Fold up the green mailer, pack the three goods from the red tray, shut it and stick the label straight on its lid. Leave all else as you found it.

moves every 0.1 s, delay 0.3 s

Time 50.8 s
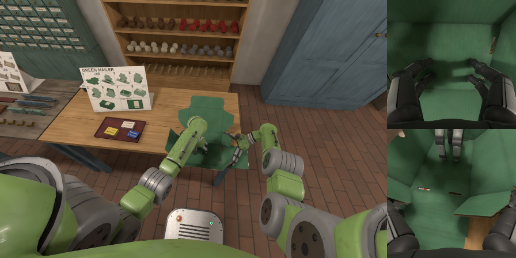C556 R546698341424564495493500600126t518399627i518602629m482602629r482398629e570616283 L503699340500600500401500513070t518543646i518457647m482457646r482543647e467630272

R494504485506503500500
R493505490506504500500
R491505493505506500500
R490504495503508500500i500499501
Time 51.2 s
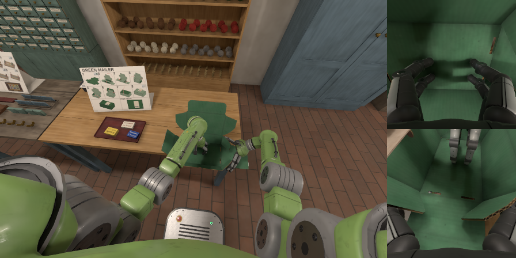C556 R543699332424565500495495600126t518399627i518603628m482602629r482398629e566619271 L503699340500600500401500513070t518543646i518457647m482457646r482543647e466630272

R489503496502508500500 Lr500498501
R490501498500507500500m500499501r500501501
R494499500498504499500t500505503i500491507m500493505r500507505
R498497501497501498500
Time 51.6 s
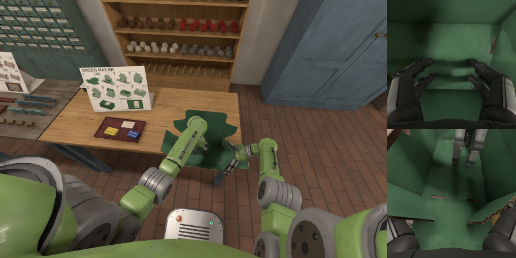C556 R541700330424564511504488599126t518399627i518603628m482602629r482398629e562621261 L503699340500600500401500513070t518543646i518457647m482457646r482543647e466630272

R500496502497499497500 Lr500498500
R500495503497498497500m500498502
R500495503497499497500r500501501
R500495503497499497500t500504503i500493505m500495503r500504503
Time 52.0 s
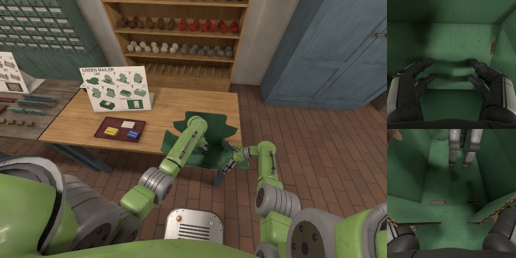C556 R539700330426565517514489598126t518403629i518602629m482597632r482403633e559621257 L503699340500600500401500513070t518543646i518457647m482457646r482543647e466630272

R500494503497499497500i500495504
R500494504497499497500i500496503
R501494504496499497500t501503502i500496502m500497502r500504502
R501494503496500497500t501505504i500493503m500494503r500507503
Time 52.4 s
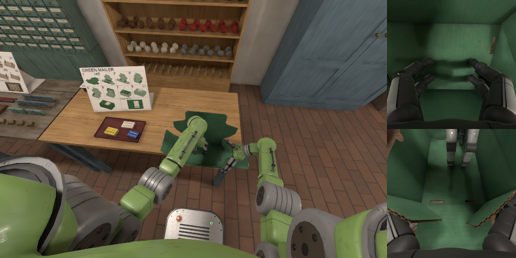C556 R540698331428568514513493599126t518404630i518598632m482594635r482406635e559620258 L503699340500600500401500513070t518543646i518457647m482457646r482543646e466630272

R501494503497500498500t500508506i500491504m500490504r500510504
R501495503497500498500t500509506i500490504m500489504r500511504 L498498497t500495500i500504500m500505500r500495500
Rt500510506i500489505m500489504r500511504 L498478497t500490500i500510500m500510500r500490500
Rt501509505i500489506m500491504r500509504 L497456498500500498500t500488500i500512500m500512500r500488500
